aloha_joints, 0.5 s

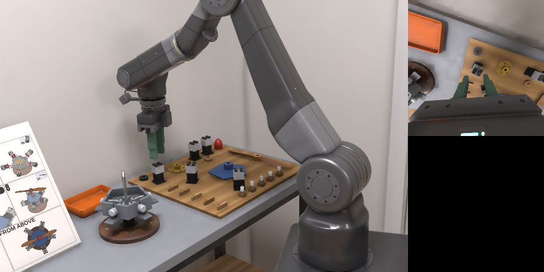R joints 17 39 78 1 64 -15, 550 -216 921, 0 1 -100, -3 -100 -1, 34. Torso joints 405. Base. Camera -26 988 1424, 32 -89 -33, -94 -32 -6
[0.297, 0.680, 1.353, 0.013, 1.110, -0.270, 0.31, 0.405, 0.000, 0.000, 0.000]

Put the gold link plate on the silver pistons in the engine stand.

[0.458, 0.788, 1.274, 0.000, 1.080, -0.334, 0.31, 0.405, 0.000, 0.000, 0.000]
